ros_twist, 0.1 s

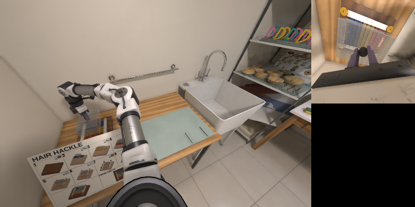R 783 353 948, 0 1 -100, -76 -65 0, 25. Base. Camera 253 -15 1474, 74 -14 -66, -18 -98 0

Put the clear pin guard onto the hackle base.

twist: {linear: {x: 0.005, y: 0.000, z: -0.030}, angular: {x: 0.00, y: 0.00, z: -0.09}}
gripper: {position: 0.000}
cmd_vel: {linear: {x: 0.000, y: 0.000}, angular: {z: 0.00}}
